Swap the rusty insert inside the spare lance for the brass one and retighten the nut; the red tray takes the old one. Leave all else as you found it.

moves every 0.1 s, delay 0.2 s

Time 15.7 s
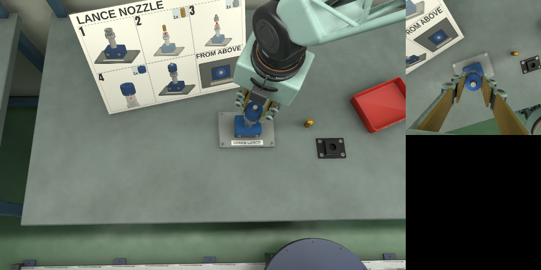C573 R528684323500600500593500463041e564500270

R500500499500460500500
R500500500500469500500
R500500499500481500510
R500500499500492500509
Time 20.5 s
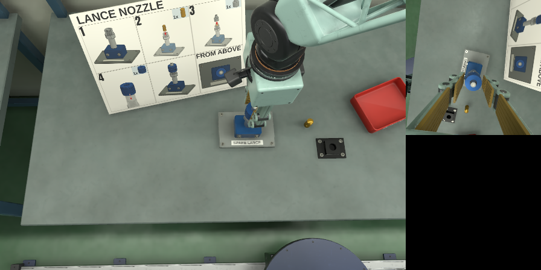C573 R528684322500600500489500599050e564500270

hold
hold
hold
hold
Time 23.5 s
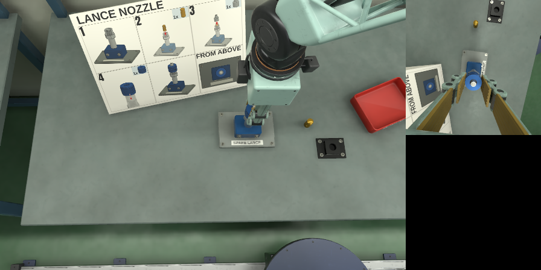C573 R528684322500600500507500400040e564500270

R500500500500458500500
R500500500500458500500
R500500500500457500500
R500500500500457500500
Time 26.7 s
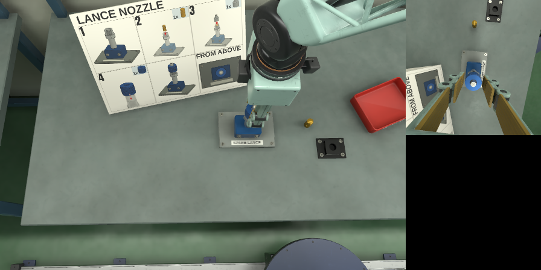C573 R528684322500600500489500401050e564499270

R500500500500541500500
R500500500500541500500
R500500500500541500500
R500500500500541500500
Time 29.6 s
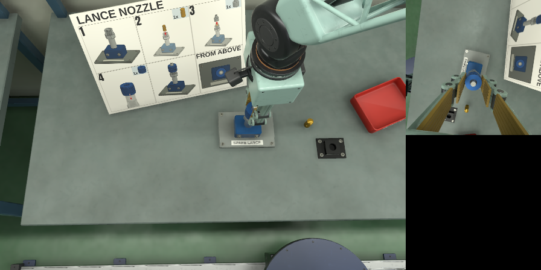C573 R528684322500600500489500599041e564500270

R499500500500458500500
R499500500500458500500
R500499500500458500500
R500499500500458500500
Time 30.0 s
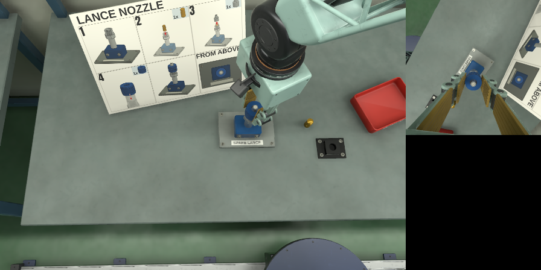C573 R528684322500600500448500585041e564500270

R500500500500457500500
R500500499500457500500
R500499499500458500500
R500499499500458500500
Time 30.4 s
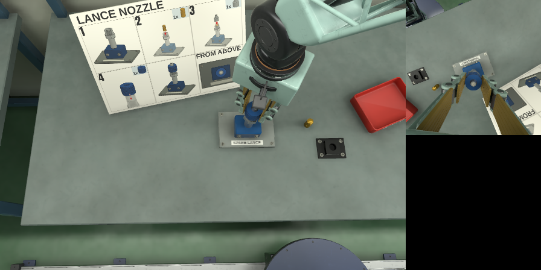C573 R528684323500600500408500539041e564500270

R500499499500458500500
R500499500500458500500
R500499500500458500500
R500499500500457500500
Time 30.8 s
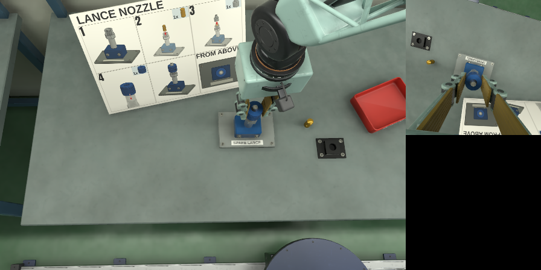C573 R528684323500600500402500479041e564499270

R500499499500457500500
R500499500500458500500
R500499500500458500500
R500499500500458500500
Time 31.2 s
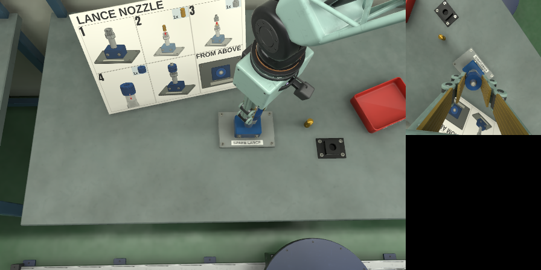C573 R528684322500600500433500425041e564499270

R500499500500457500500
R500499500500457500500
R500499500500458500500
R500499500500458500500
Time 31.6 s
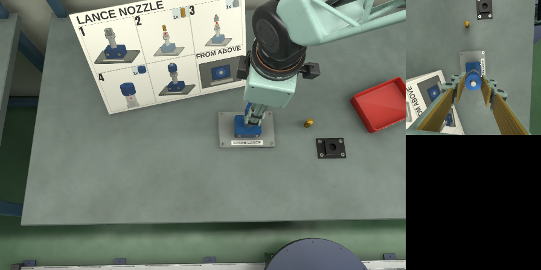C573 R528684322500600500489500401041e564499270

R500499500500457500500
R500499500500458499500
R500499500500458499500
R500499500500458500500
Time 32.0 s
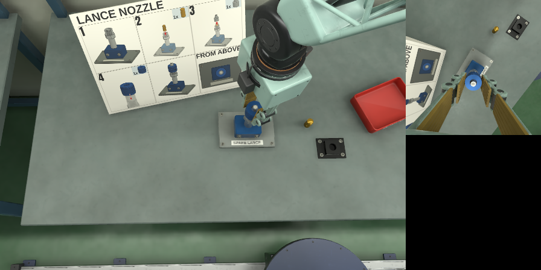C573 R528684322500600500549500413041e564499270

R500499500499458500500
R500499500500457500500
R500499500501457500500
R500499500501457500500
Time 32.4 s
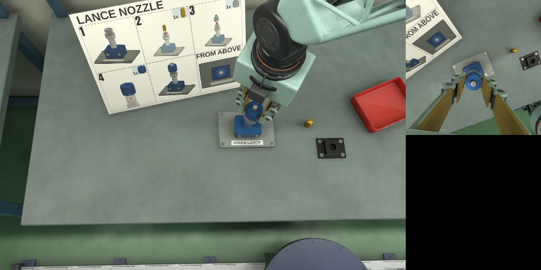C573 R528683322500600499590500457041e564500270

R500499500499460500500
R500500500500471500500
R500500500500483500510
R500500500501492500509
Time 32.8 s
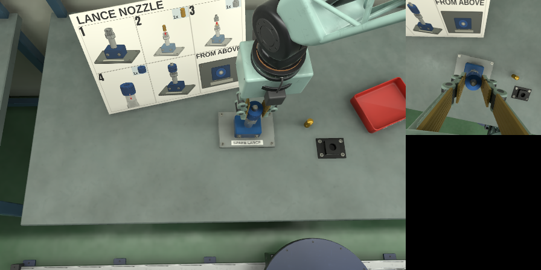C573 R528683322500600500598500518041e564499270

hold
hold
R500500500500504500500
R500500500500517500500
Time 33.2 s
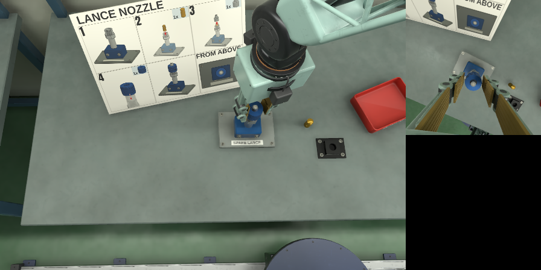C573 R528683322500600500594500533051e564499270

R500500500500532500500
R500500500500540500500
R500500500500542500500
R500500500500542500500
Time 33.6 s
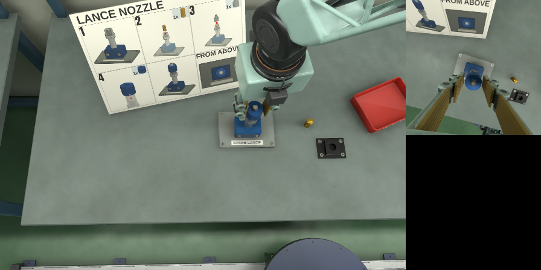C573 R528683322500600500599500510050e564499269

R500500500500542500500
R500500500500541500500
R500500500500541500500
R500500500500541500500
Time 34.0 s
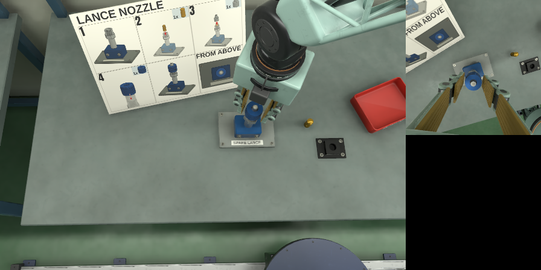C573 R528683322500600500587500451050e564499270

R500500500500541500500
R500500500500541500500
R500500500500542500500
R500500500500542500500
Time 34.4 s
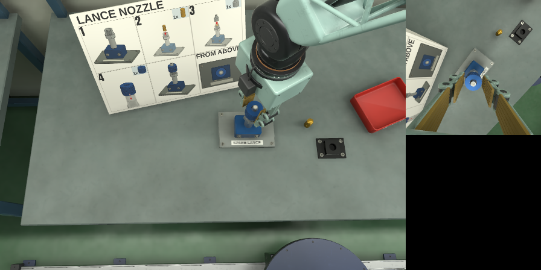C573 R528683322500600500544500410050e564499270

R500500500500541500500
R500500500500541500500
R500500500500541500500
R500500500500541500500
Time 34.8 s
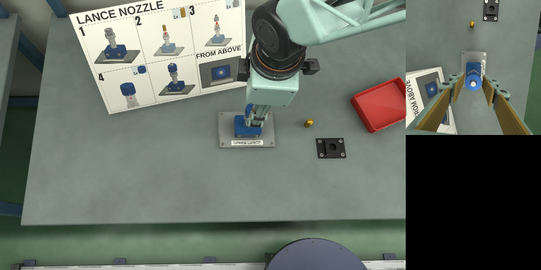C573 R528683322500600500484500401050e564499270

R500500500500541500500
R500500500500541500500
R500500500500541500500
R499500500500541500500
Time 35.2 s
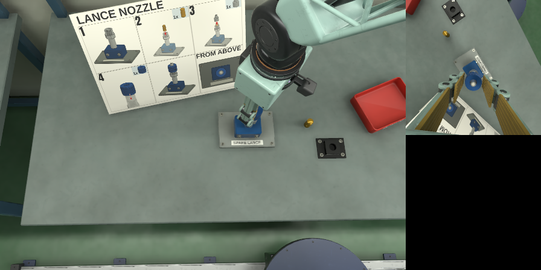C573 R528683322500600500431500428050e564499270

R500500500500541500500
R500500500500541500500
R500500500500541500500
R500500500500541500500
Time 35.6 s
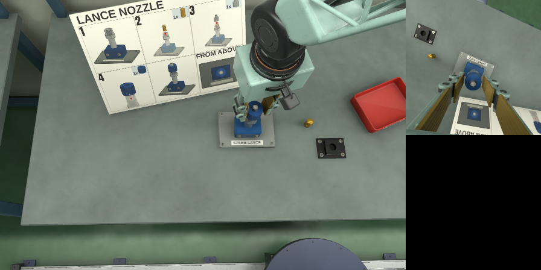C573 R528683322500600500402500480050e564499270

R500500500500541500500
R500500500500541500500
R500500500500542500500
R500500500500542500500
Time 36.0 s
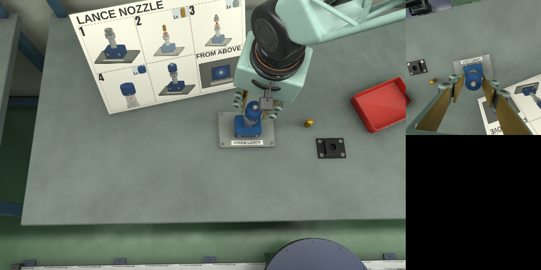C573 R528683322500600500408500539050e564499270

R500500500500541500500
R500500500500541500500
R500500500500541500500
R500500500500532500500
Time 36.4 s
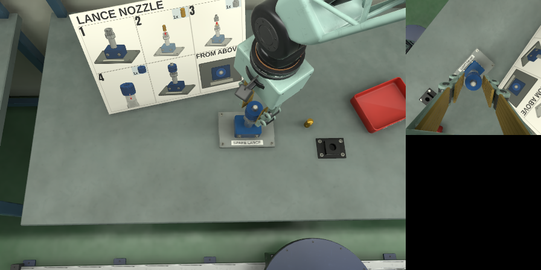C573 R528683322500600500447500585050e564499270

R500500500500516500500
hold
hold
R500500500501499500480
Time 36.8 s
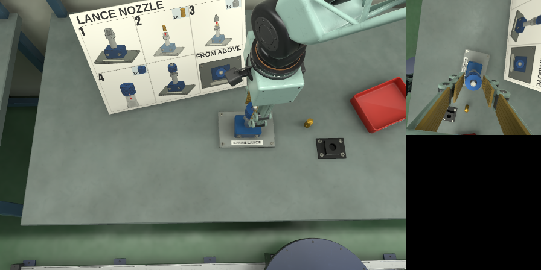C573 R528683322500600500489500599050e564500270

hold
hold
hold
hold
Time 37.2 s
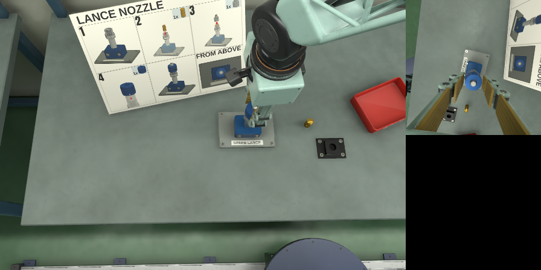C573 R528683322500600500489500599047e564499270

hold
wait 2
R500500500500497500500
R500500500500483500500
R500500500499468500500
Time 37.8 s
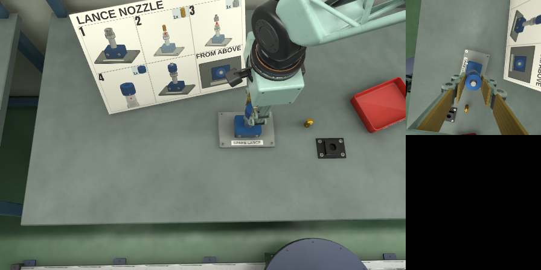C573 R528683322500600500489500599040e564499269

R500500500499460500500
R500500500500459500500
R500500500500459500500
R500499500500459500500
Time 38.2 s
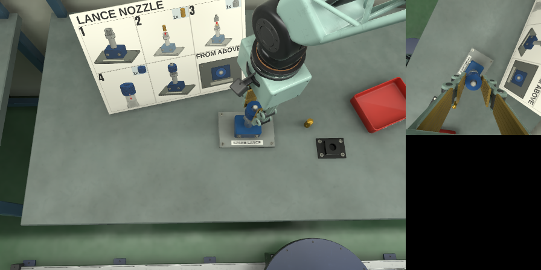C573 R528683322500600500452500588040e564499270

R500499500500459500500
R500499500500458499500
R500499500500458500500
R500499500500459500500
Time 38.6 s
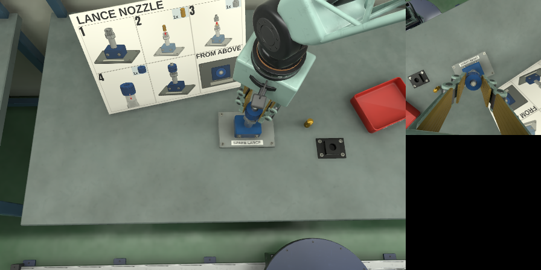C573 R528683322500600500411500545040e564499270

R500499500500459500500
R500499500501459500500
R500499500500459500500
R500499500500458500500
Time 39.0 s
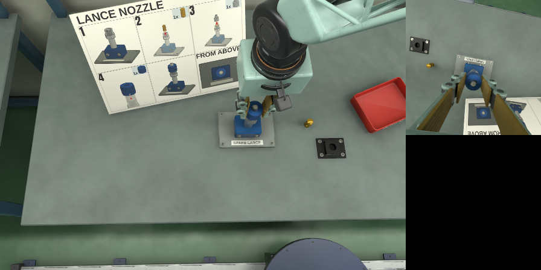C573 R528683322500600500402500478040e564499270

R500499500500458500500
R500499500501459500500
R500499500500459500500
R500498500500459500500
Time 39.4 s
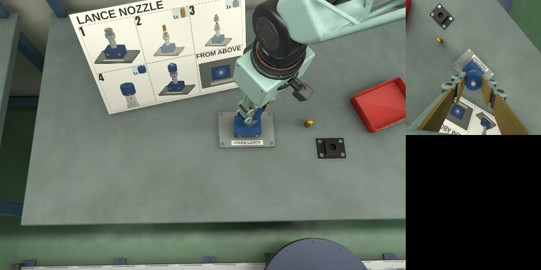C573 R528683322500600500427500431040e564499270

R500498500500459500500
R500498500500459500500
R500498500500459500500
R500498500500459500500
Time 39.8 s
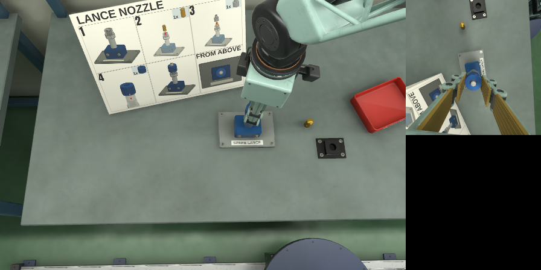C573 R528683322500600500479500402040e564499270

R500498500500459500500
R500498500500458500500
R500498500500458500500
R500498500500459500500
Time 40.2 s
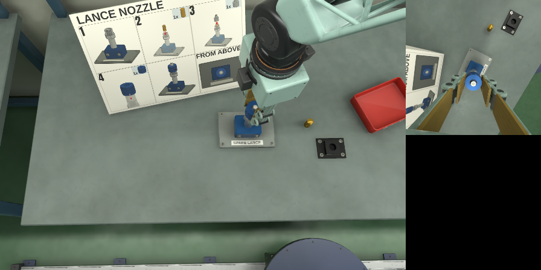C573 R528683322500600500538500408040e564499270

R500498500500459500500
R500498500500459500500
R500498500500459500500
R500497500500458500500
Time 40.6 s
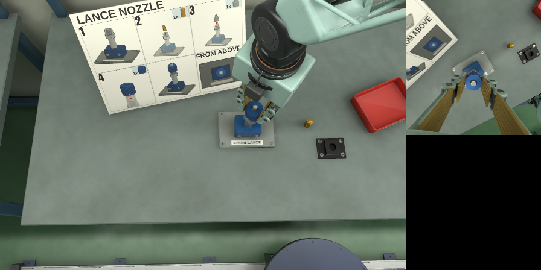C573 R528683322500600500584500446040e564499270

R500497500500458500500
R500497500500459500500
R500498500500468500500
R500500500500484500500
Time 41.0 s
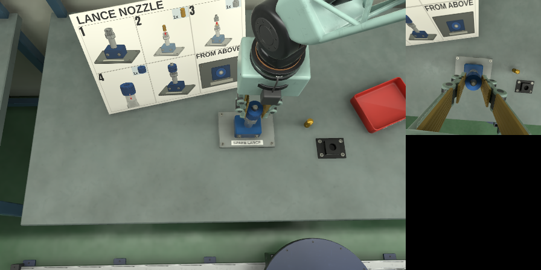C573 R528683322500600500600500504040e564499269

hold
hold
hold
R500492500
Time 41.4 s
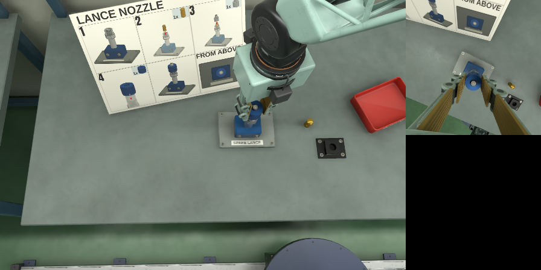C573 R528682322500600500594500533040e564499269

R500483500
R500478499
R499478499
R493477498
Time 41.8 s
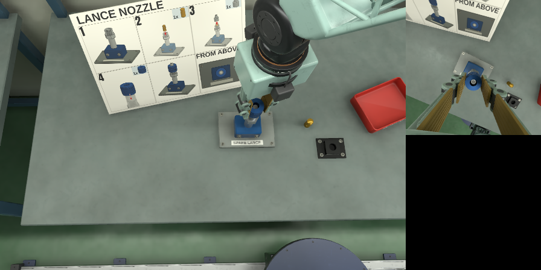C573 R528678322500600500595500533040e566497267

R484475497
R467486493
R453501490
R447515489
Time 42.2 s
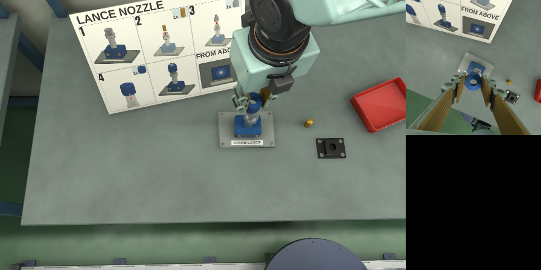C573 R524668321500600501595500532040e568493261

R450524489
R460536491
R470546494
R481553496
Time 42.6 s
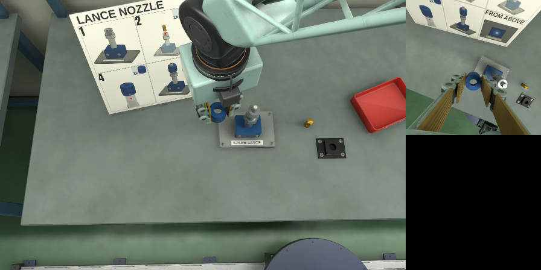C573 R503675317503600500595497532040e554499261

R488555497
R494557498
R498555499
R501547500
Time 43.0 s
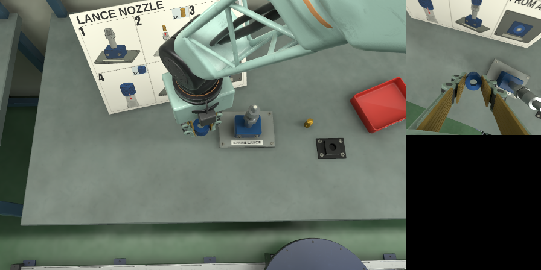C573 R495697315502600499595499532040e540511269

R501535500
R501522500
R501513500
hold
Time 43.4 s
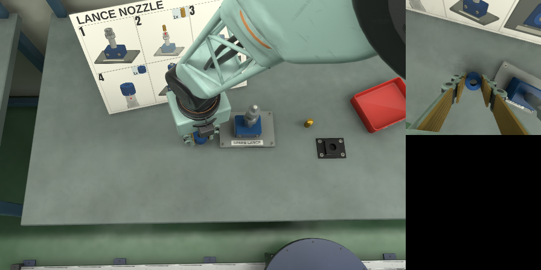C573 R495715315501600500595499533040e532523278

R500502500500500501518
R500501500
hold
hold
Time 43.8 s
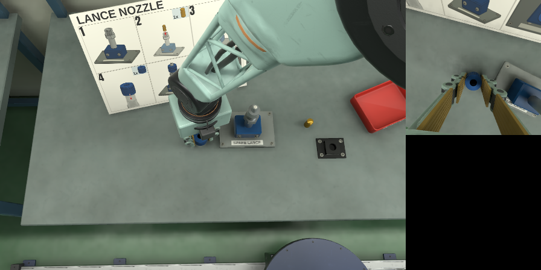C573 R495717315500600500595500532040e531525279

hold
hold
hold
hold
hold
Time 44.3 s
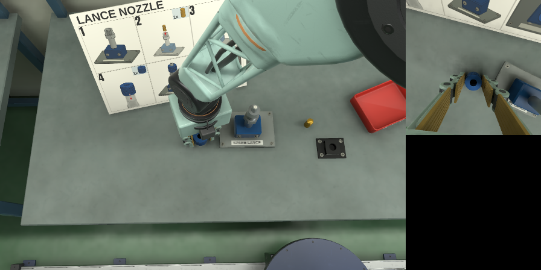C573 R495717315500600500595500533054e531526279

hold
R500489500
R500476500500500500487
R500462500
R501455500
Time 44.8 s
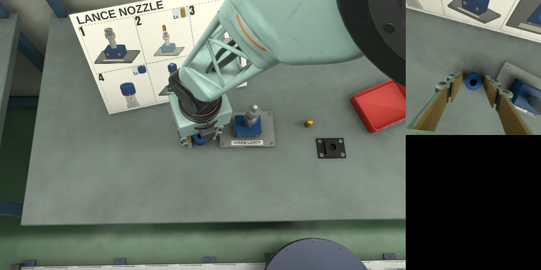C573 R495716315500600500595500533058e531525279

R503451500
R505449501
R508450503
R513451503
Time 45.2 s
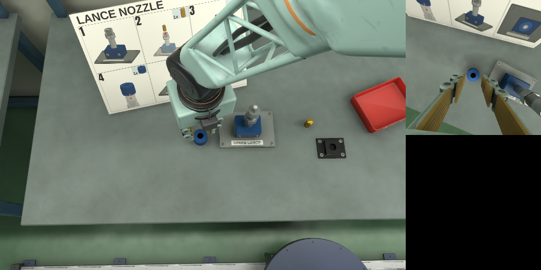C573 R496698315499600501595501533045e540513271

R521455505
R529461507
R537470509
R544480510
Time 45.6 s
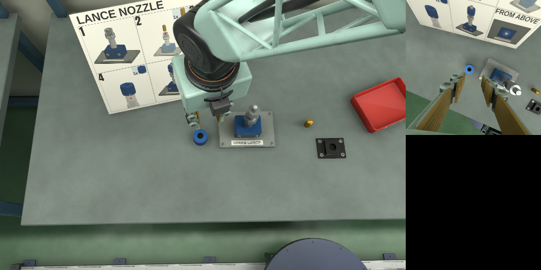C573 R501677316499600501595501533045e552500262

R548490511
R547497510
R535507507
R520513505
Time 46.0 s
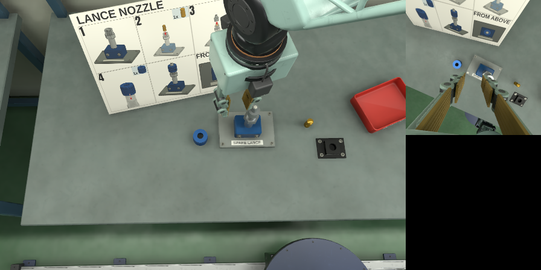C573 R518668320498600500595502533045e566493259

R508512502
hold
hold
hold
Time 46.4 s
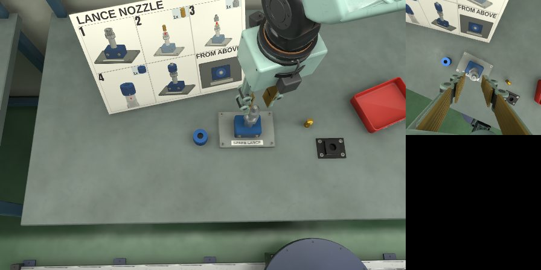C573 R528671322498600500595502533045e570493262

R500511501
R500521501
R499526501
R500522500
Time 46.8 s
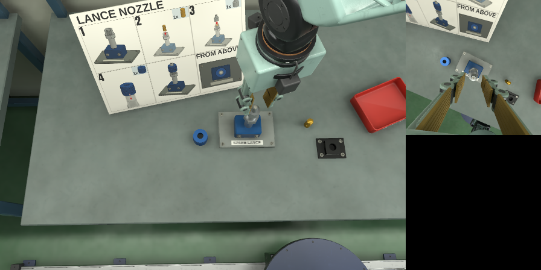C573 R528673322499600500595501532045e569494263

R500516499
R500511500
R500505499
hold
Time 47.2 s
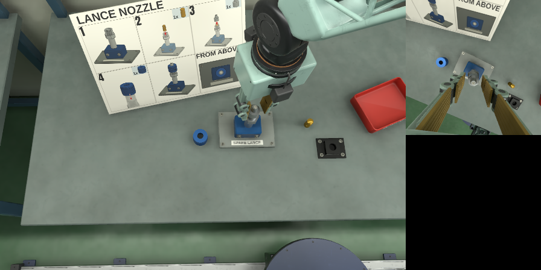C573 R528682323500600500595500533045e565499269

hold
R500499500500500500477
hold
hold
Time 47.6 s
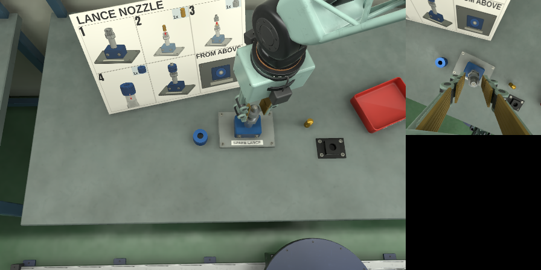C573 R528684322500600500595500533045e564499270

hold
hold
hold
hold
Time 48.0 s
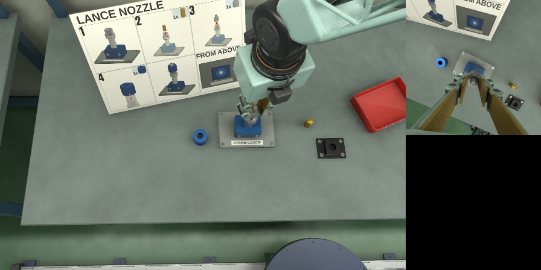C573 R528683322500600500595500533028e564499270

R500500500500500500493
R500500500500500500504
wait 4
R500492500
R501483498
R505476489
R510477477
R516488462
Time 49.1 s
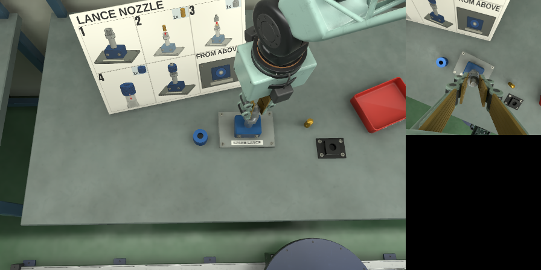C573 R528680322500600500595500533028e565498268

R520504453
R519524456499500499500
R515538464
R510549476
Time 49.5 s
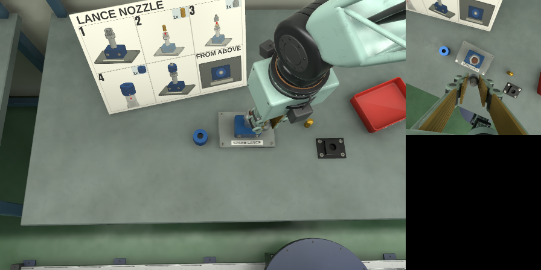C573 R534675308499600501595500533028e571490257

R507554485
R504557492
R502555496
R500546499
